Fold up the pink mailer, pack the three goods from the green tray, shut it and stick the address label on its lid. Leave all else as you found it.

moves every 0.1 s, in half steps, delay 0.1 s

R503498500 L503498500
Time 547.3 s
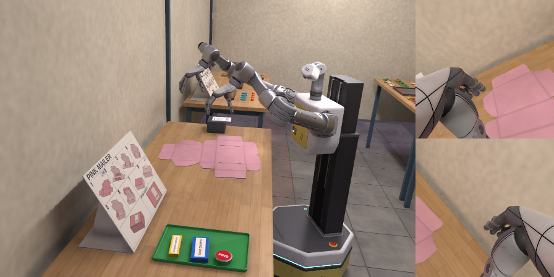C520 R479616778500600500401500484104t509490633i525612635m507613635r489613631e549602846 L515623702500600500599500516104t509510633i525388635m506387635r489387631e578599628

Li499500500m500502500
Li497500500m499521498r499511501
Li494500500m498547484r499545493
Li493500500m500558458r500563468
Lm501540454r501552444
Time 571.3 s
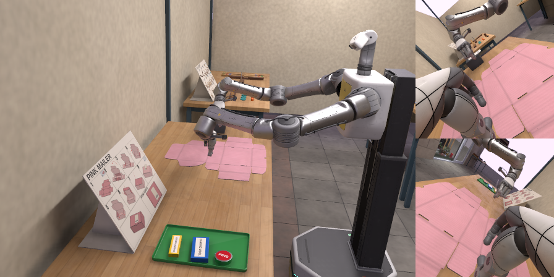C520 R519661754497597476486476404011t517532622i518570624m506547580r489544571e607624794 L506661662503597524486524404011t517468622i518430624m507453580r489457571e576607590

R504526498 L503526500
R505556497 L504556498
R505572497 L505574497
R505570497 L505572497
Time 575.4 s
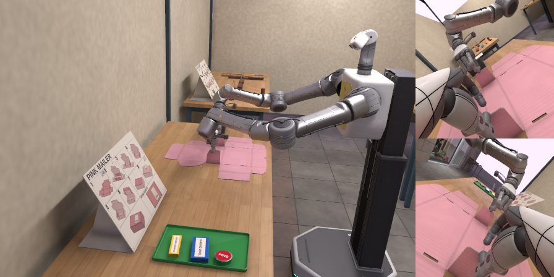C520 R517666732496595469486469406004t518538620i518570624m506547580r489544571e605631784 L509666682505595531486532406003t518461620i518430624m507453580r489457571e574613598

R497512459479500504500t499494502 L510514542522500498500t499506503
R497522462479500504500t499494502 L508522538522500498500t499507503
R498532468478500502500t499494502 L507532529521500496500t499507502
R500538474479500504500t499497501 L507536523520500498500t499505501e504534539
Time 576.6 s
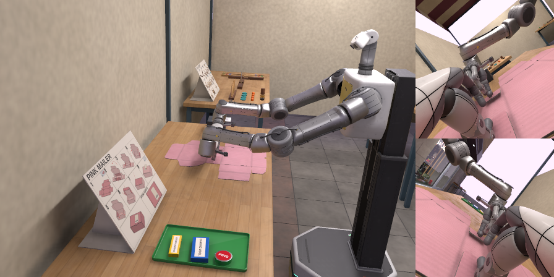C520 R515678717492582444489443418012t516530622i518570624m506547580r489544571e604638770 L511678696508583556488556418012t516470622i518430624m507453580r489457571e576628614

R506448525t500501500e506488533 L499448476t500498500
R512434543t500501500 L498432458
R516432557 L498430442e498466458
R518440566500500500500 L498438432e500468456
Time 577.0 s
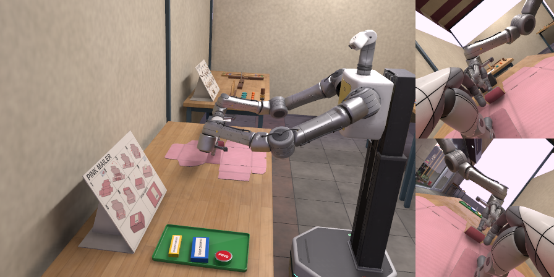C520 R516667724492582443488443419011t517532622i518570624m506547580r489544571e606637777 L510668690508582556488557419011t517468622i518430624m507453580r489457571e576625606

R535462559506500499500 L517462434496500502500e512480440
R559484545510500498500 L543486440489500501500e525490425
R579496538513500497500 L565496442486500502500e535490412
R589500539515500497500 L576500438486500502500e538484412
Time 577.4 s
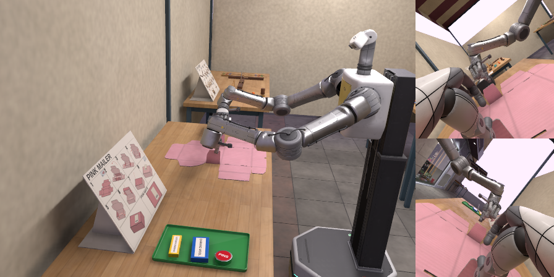C520 R527661737492586449487448415011t517532622i518570624m506547580r489544571e617640793 L517662675507586551488551415010t517468622i518430624m507453580r489457571e582619585

R593504534518500497500 L582504440483500502500
R594510527515498497500 L582508446483502502500
R597516517515498497500 L588514455483502502500
R596520511517498495500 L589518464484500500500
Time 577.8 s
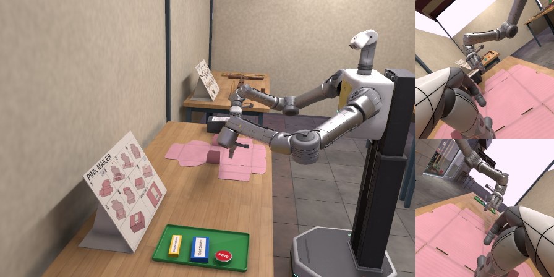C520 R544663743493591459487458410011t517532622i518570624m506547580r489544571e629643803 L532663664505591541487541410010t517468622i518430624m507453580r489457571e590615570

R599522505517500495500 L592522469483500502500e541472446
R597526501517500495500 L592524472483502502500e538470453
R591530499515498497500 L588528474484502500500e534474461
R580534500514498498500 L577534478486500502500e525478472
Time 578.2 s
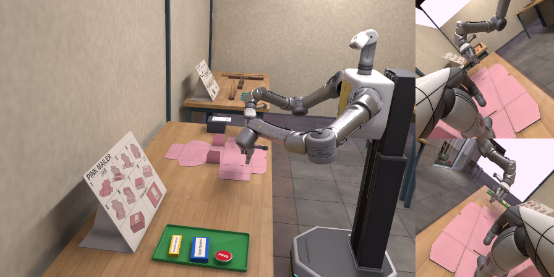C520 R567669744495596472486472405011t517532622i518570624m506547580r489544571e649646814 L554669656504596528486528405010t517468622i518430624m507453580r489457571e602608555

R556540501510500498500 L553540486492500501500e518498484
R530542501 L529540493
R511528499 L511528496498500499500
hold
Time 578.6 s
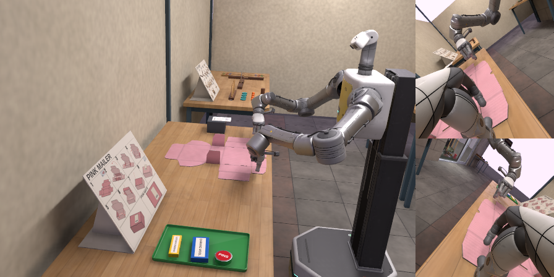C520 R575677744496597476486476404011t517532622i518570624m506547580r489544571e656648815 L561677653503597524486524404010t517468622i518430624m507453580r489457571e605608552

hold
hold
hold
hold
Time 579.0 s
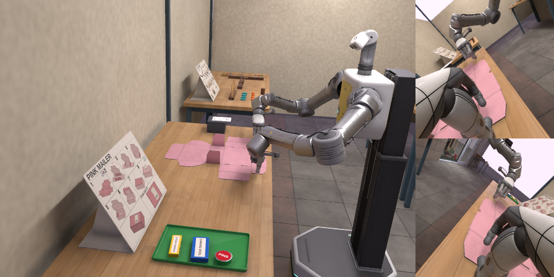C520 R575677744496597476486476404011t517532622i518570624m506547580r489544571e656648815 L561677653504597524487524404010t517468622i518430624m507453580r489457571e605608552

hold
R500498500 L502498501
hold
R502498501
L502500501
hold
R501506498 L502506501
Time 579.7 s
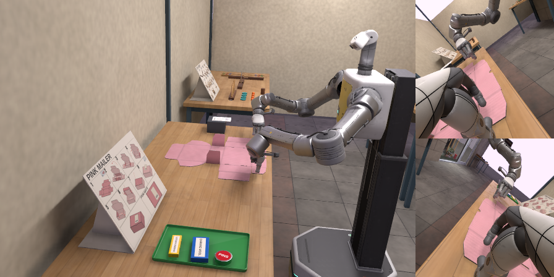C520 R575677745496597476486476404011t517532622i518570624m506547580r489544571e656648815 L561677654504597524486524404010t517468622i518430624m507453580r489457571e605608553

R501520498 L502520501
R501528498 L502528501
R501526498 L502526501
R502518494 L502516504
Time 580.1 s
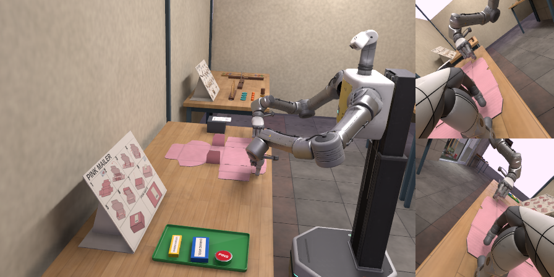C520 R575681744496597476486476404011t517532622i518570624m506547580r489544571e656649814 L561682654504597524486524404010t517468622i518430624m507453580r489457571e605611553

R502506491 L504506511
R502500488 L504504514
R498500486 L503504515
R499496489 L503500513t500501501
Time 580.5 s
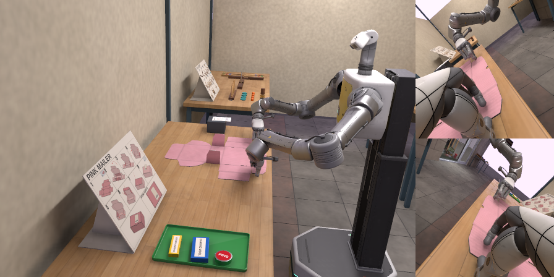C520 R575683742496597476486476404012t516531622i518570624m506547580r489544571e656651813 L561683655503597524486524404011t517469622i518430624m507453580r489457571e604612554

R499494494 L502496510
R500488497t501505500 L501490506t501497501
R501482496t501506499 L502486504t501495500
R502478494t501507499 L503478505t501494499
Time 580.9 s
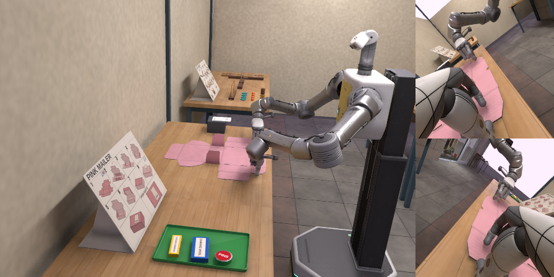C520 R574681742496597476486476404015t516528623i518570624m506547580r489544571e655651813 L561682657504597524487524404015t516473624i518430624m507453580r489457571e603612555

R503474493t501508499 L505474507t502492498
R502472491t502509498 L505472509t502491498
R500470487 L504470514
R498470483t502510497 L505468519t502490497e487484507
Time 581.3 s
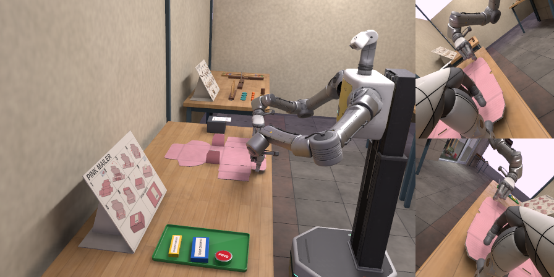C520 R574676741496597477486476404015t516528623i518570624m506547580r489544571e654649814 L562677657503597524487524404015t516473624i518430624m507453580r489457571e603610554

R498470478t502510497 L506468525t502489497
R497472472t502511498 L507472529t502488497
R496474466t502510498 L508474535t502488498
R497478462 L509478540t502488498
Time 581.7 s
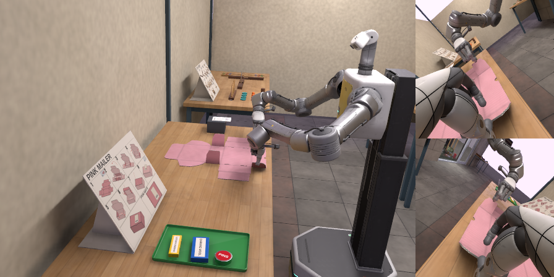C520 R573669736496597477486477404009t517533621i518570624m506547580r489544571e649647813 L562669662503597523487524404011t517469621i518430624m507453580r489457571e600606556

R498484458 L510484544
R498488458494500501500t500503501 L512490546506502499500
R497490456486500502500t500499503 L512492546514500498500t500500502
R496494453479500504500t499497503 L512496546520500498500t499503503
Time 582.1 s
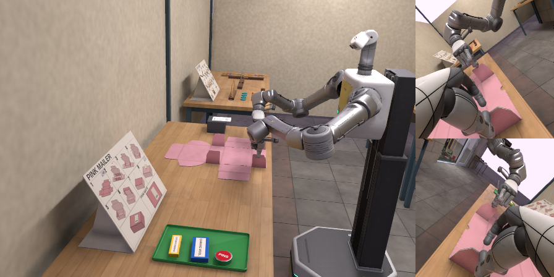C520 R572666728496597474486474404003t518540620i518570624m506547580r489544571e646648810 L563666670504597526486526404001t518459619i518430624m507453580r489457571e597607559

R496502453479500504500t499495503 L510502544522500498500t499505504
R497510456479500504500t499494502 L509510543521500496500t499507503
R496516461479500504500t499494502 L509516540521500496500t499508503
R496526466479500504500t499493502 L508526535522500498500t499508502e506554518
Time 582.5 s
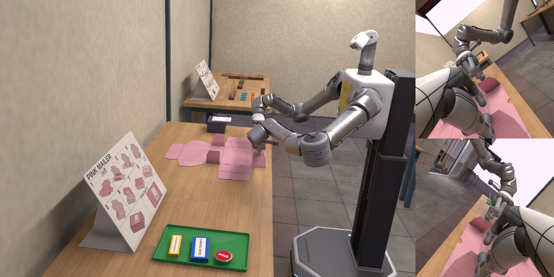C520 R571666718494592460487460409006t517537622i518570624m506547580r489544571e646654805 L565667680506592540487540409006t517464622i518430624m507453580r489457571e597614562

R497536472479500504500t499495501 L507534526522500498500t499505501
R500540477479500504500 L505536522520500498500
R499536482482500503500t500498500 L506536521518500497500t500502500
R500532484487502503500 L506530518514498498500t500501499
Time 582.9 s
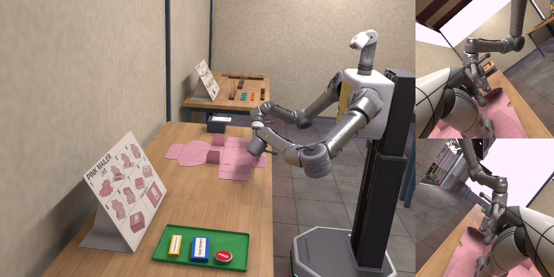C520 R570674712493584447488446416012t516531623i518570624m506547580r489544571e650661798 L566674686508584553487554417012t516470623i518430624m507453580r489457571e599627565

R500526487t500499499 L504526514
R502520491497500500500t500500499 L502520510t500500499
R499516494t500501499 L503518505
R501506498 L502506501t500499500
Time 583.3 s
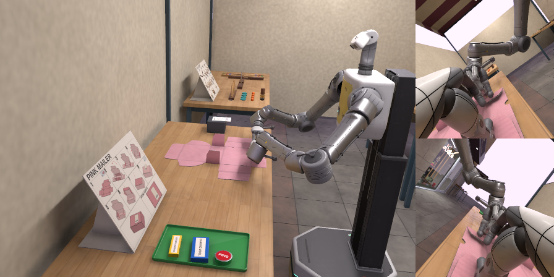C520 R570678710491582443488443419013t516529623i518570624m506547580r489544571e652665795 L566678688507582557488557419013t516470622i518430624m507453580r489457571e602634568

R502482504 L500484497t500499500
R503458515t500501500 L500458484t500499500
R508438532 L498440468e504464473
R514434550t500501500 L499434450
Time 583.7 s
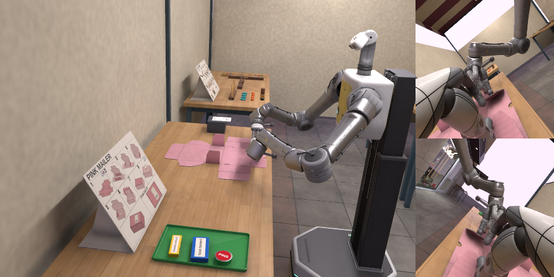C520 R570671713492582443488443419012t516531622i518570624m506547580r489544571e651662799 L565671685508582557489557419011t517469622i518430624m507453580r489457571e602629564

R513436564 L495436437
R503452572503500500500 L484452456496502499500
R492476576508500499500 L466474504489502501500
R481494585513500497500 L451490545480500502500
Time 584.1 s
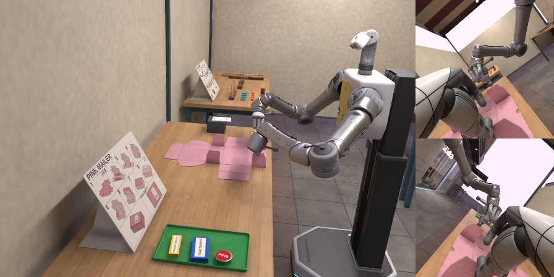C520 R571661726491583445488444418011t517532622i518570624m506547580r489544571e653657806 L563661676508583555488555418011t517468622i518430624m507453580r489457571e604623558

R473500594517498495500 L441496563476500504500e420464567
R471500597518498497500 L439502566476500504500
R468502597520500498500 L440512565473500504500
R462510592520500498500 L447526560473498504500
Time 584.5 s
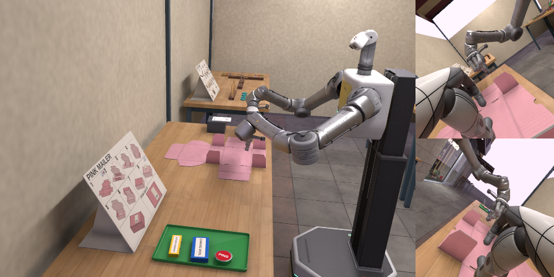C520 R565662746493589455487454412011t517532622i518570624m506547580r489544571e651648813 L550662689507591540487541410011t517468622i518430624m507453580r489457571e590617571

R455520584520500498500 L454540550477498507500
R450532575518500497500 L463546540481500505500
R446540567520500498500 L473542527487500503500
R457546550517500498500 L483530517495498503500
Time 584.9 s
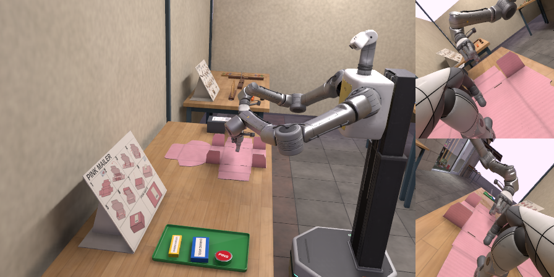C520 R553669766496595468487468406011t517532622i518570624m506547580r489544571e641640814 L540672699505597525486525404011t517468622i518430624m507453580r489457571e578616590

R476548527 L495514506
R491538508
R499518502504502501500
hold
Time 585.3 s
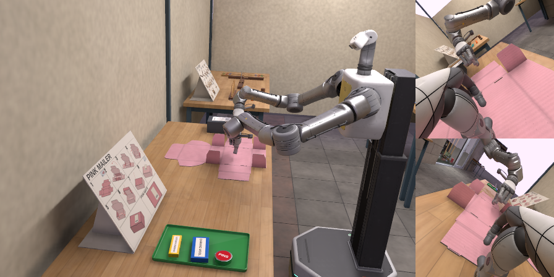C520 R549677770496596471486471405011t517532622i518570624m506547580r489544571e638640812 L539674700504597524486524404011t517468622i518430624m507453580r489457571e578617592

hold
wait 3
R503498497 L503498497
hold
hold
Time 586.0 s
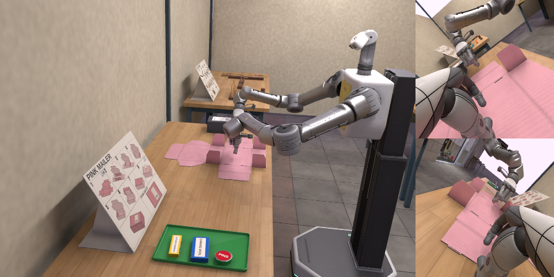C520 R549677770496596473486473405011t517532622i518570624m506547580r489544571e638640812 L539674700503597524486524404011t517468622i518430624m507453580r489457571e578617591

hold
R501512496 L501524498e498508512
R499524494 L500548497
R499528494 L500554497
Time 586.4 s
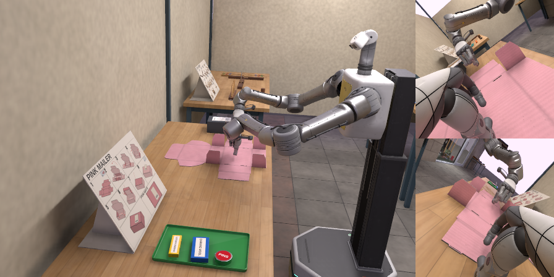C520 R549679770496596473486472405011t517532622i518570624m506547580r489544571e638641811 L539679700504597524486524404011t517468622i518430624m507453580r489457571e578619592

R499522494 L501542498
R502512491 L503522500
R500504487
R497500485 L504516501t499503503
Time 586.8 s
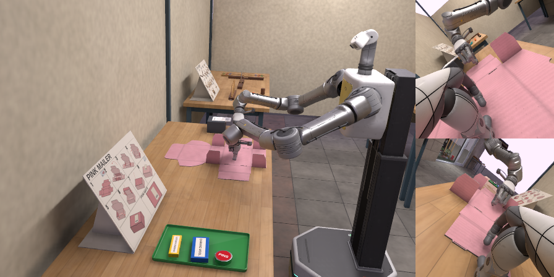C520 R549683768496596473486473405011t517532622i518570624m506547580r489544571e638642810 L538683699503597524486524404008t517466620i518430624m507453580r489457571e579621594

R497498485
R498496486 Lt499504504
R499492489t501504500
R498484490497498500500t501506500
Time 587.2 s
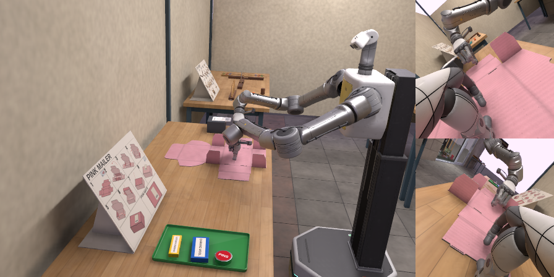C520 R549682767496596473485473405017t516526623i518570624m506547580r489544571e637643810 L538683699503597523486524404009t517467620i518430624m507453580r489457571e579621594

R498478493494498501500t501509499 Lt499504505
R498472490490500502500t502510498 Lt499505505
R497470487487500503500t502512497
R495470483486500502500t502513497
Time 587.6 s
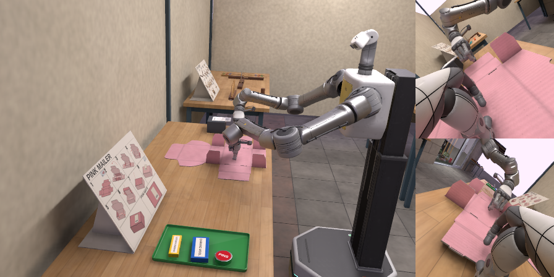C520 R549677766495595469486469406017t515525624i518570624m506547580r489544571e637642810 L538682699503597523486523404009t517467622i518430624m507453580r489457571e579621594

R495468478486498502500t503514497 Lt499506504
R495470471486498502500t503515497
R495472465486498502500t503516497
R494476459486498502500t503516497
